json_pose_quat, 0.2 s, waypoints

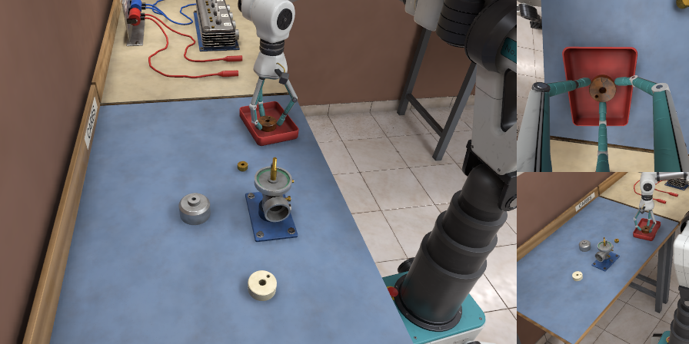R 405 -404 25, 0 0 -100, 91 -42 0, 52, tips 0 -33 199, 28 16 199, -27 15 199. Camera 711 479 647, -23 -72 -66, -96 28 4
{"arm": {"position": [0.405, -0.404, 0.025], "rotation": [0.001, -0.842, -0.540, -0.001], "gripper": 0.052, "thumb": [0.000, -0.033, 0.199], "index": [0.028, 0.016, 0.199], "middle": [-0.027, 0.015, 0.199]}}

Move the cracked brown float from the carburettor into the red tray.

{"arm": {"position": [0.407, -0.399, 0.067], "gripper": 0.060, "thumb": [0.000, -0.037, 0.199], "index": [0.033, 0.019, 0.199], "middle": [-0.032, 0.018, 0.199]}}
